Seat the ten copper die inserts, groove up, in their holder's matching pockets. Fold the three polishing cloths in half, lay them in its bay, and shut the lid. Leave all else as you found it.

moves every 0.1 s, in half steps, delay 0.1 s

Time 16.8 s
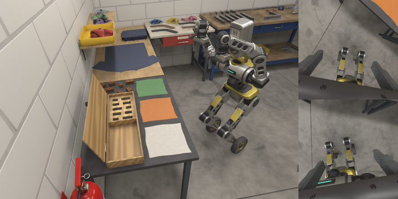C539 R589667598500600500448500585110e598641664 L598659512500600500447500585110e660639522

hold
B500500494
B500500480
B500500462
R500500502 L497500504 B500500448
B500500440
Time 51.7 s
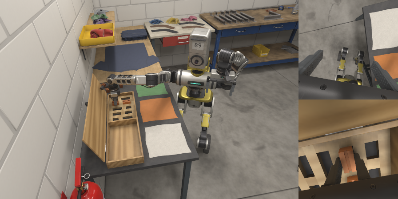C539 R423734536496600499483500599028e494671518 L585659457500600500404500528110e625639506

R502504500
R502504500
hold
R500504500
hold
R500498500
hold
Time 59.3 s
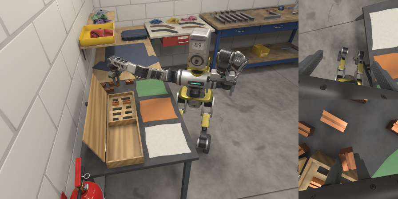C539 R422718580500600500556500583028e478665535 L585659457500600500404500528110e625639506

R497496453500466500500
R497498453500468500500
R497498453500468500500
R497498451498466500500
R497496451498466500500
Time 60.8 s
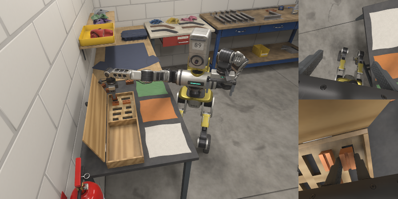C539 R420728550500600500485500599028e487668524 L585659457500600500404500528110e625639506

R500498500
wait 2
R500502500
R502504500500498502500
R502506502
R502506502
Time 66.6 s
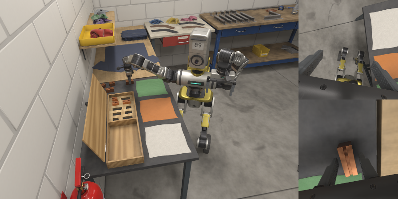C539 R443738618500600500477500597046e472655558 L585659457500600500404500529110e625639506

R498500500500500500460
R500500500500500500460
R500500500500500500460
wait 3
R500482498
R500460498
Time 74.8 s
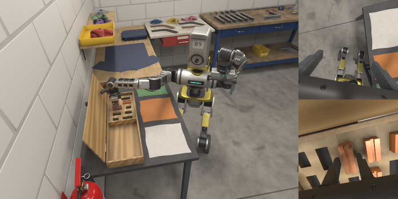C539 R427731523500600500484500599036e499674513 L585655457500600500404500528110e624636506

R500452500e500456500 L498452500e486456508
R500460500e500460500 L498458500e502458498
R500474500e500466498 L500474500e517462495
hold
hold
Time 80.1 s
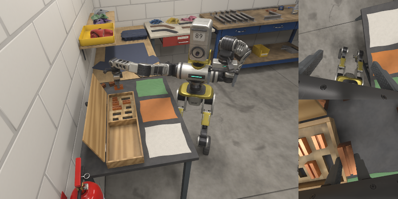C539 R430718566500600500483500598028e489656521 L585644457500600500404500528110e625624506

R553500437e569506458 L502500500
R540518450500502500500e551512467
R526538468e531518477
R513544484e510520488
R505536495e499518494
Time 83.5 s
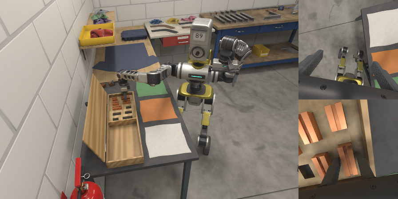C539 R440734553500600500485500599038e498664512 L585644457500600500404500528110e625623506

hold
hold
hold
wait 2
R500484500
R500466500500500500510
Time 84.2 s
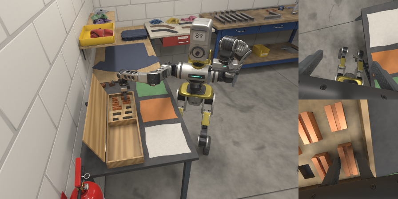C539 R440733553500600500485500599036e499664512 L585644457500600500404500528110e625623506

R499446504
R494438511
R482456533500494500500
R469482557500490498500
R460498572500490498500
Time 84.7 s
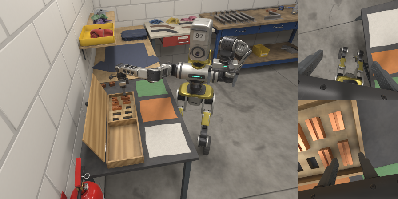C539 R439721556499600500483500599046e497659515 L585644457500600500404500528110e625623506

R457502575500490500500
R457504575500490502500e437488551
R457506575500490502500
R455508575502488500500
R454512573502488500500
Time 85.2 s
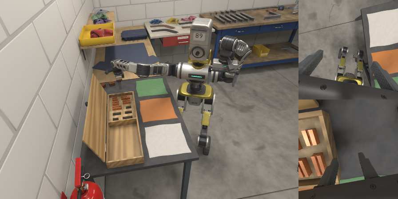C539 R426722579500600500473500596046e477657531 L585644457500600500404500528110e625623506

R450514570500488500500
R450514570500490502500
R450516570500490502500
R450516570500488502500
R450514570502488500500
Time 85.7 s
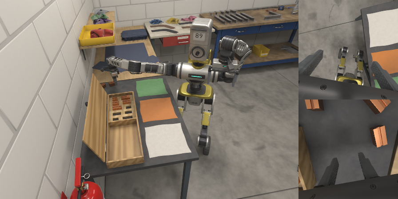C539 R415725596500600500464500593046e465660546 L585644457500600500404500528110e625623506

R453516566502490500500e465518577
R461530556500492502500
R472542542500494502500
R486544522
R495538507
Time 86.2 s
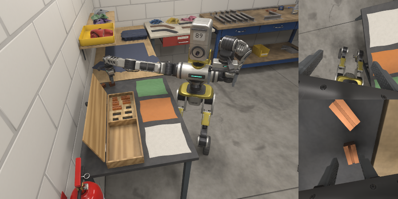C539 R403734613500600500455500589046e456667565 L585644457500600500404500528110e625623506

R500524500
hold
hold
hold
R500500498500498500460
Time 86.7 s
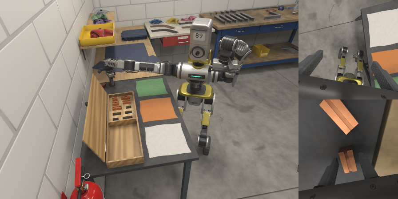C539 R403738613500600500455500589046e456669566 L585644457500600500404500528110e625623506

R500500500500498500460
R500500500500500500460
R500500500500500500490
R500500500500500500490
R500500500500500500490
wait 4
R500482498
R503466494
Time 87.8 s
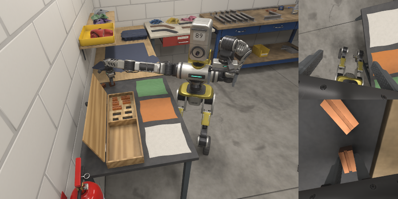C539 R403738613500600500455500589028e456668566 L585644457500600500404500528110e625623506

R517456477500504500500
R530452459500508500500
R541456443500508500500
R547464436500510500500e538466428
R549470434500510500500e544470429
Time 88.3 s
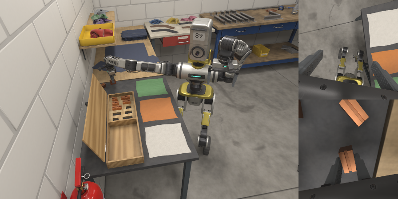C539 R409728605500600500459500591028e460663555 L585644457500600500404500528110e625623506

R549470434500510500500e545476431
R549470434500510498500e549480434
R549470434500512498500e553482437
R547474432500510500500e554488441
R544478429500508500500e557490444
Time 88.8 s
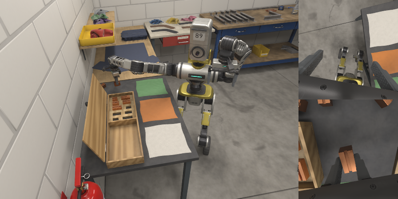C539 R422721587500600500468500595028e473656536 L585644457500600500404500528110e625623506

R539486424500508498500
R531494420500506498500
R527498420500504500500
R528498418498504500500
R528496418498504500500
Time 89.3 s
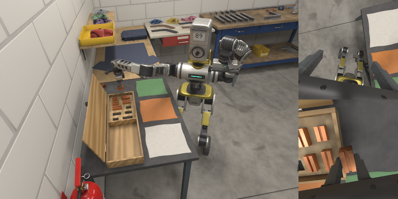C539 R431718566500600501474499597028e488657521 L585644457500600500404500528110e625623506

R528498418500504500500
R530498418500504500500
R530498418500506500500e558508474
R527496420e555506480
R527496420500504500500e552510481
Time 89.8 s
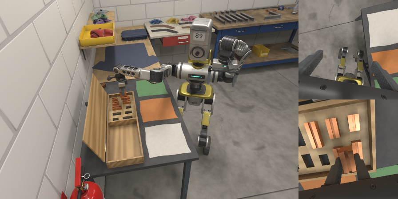C539 R439718544500600501479499598028e504660512 L585644457500600500404500528110e625623506

R528498418500504500500e550512483
R528498418498504500500
R528498418498504500500
R527502422500504500500
R521520441500504500500
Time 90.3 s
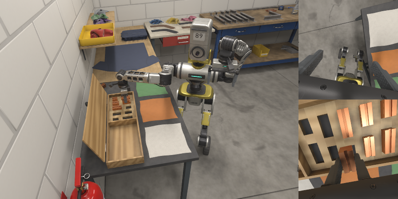C539 R446718521500600500482500598028e517664507 L585644457500600500404500528110e625623506

R513540462
R505546483
R501538496
R500520502
hold
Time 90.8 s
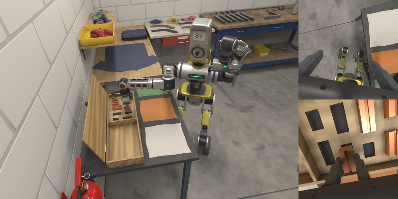C539 R449728512500600501484499599028e521670505 L585644457500600500404500528110e625623506

hold
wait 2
R500498500
R500500500
R502504500
R502506500500502500500
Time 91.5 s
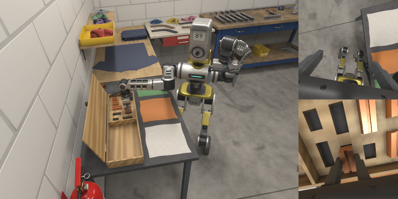C539 R449729512500600500484500599028e521671505 L585644457500600500404500528110e625623506

R500504500
R500504500e498494502
R500504500
R502502500
R500504500
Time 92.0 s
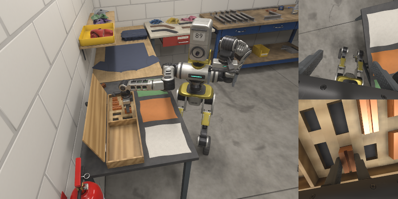C539 R449731512500600500485500599028e521671505 L585644457500600500404500528110e625623506

R500506500
R500506500
R500506500
R500506500
R500506500
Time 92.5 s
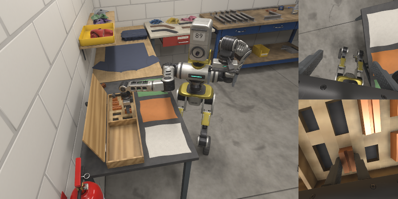C539 R449734512500600501485499599028e521672505 L585644457500600500404500528110e625623506

R502504500
R502502500
R502502500500500500500
hold
hold
R500498500
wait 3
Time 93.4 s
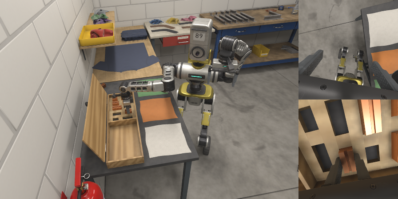C539 R449734512500600500485500599028e521673504 L585644457500600500404500528110e625623506

hold
hold
hold
hold
R500500500500500500510
R500500500500500500508
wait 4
R500486500
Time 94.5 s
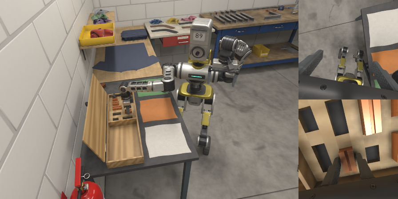C539 R449734512500600500485500599036e521673504 L585644457500600500404500528110e625623506

R500468500500500500510
R499444504
R496434511500498500500
R484452534500494500500
R471478558500488500500
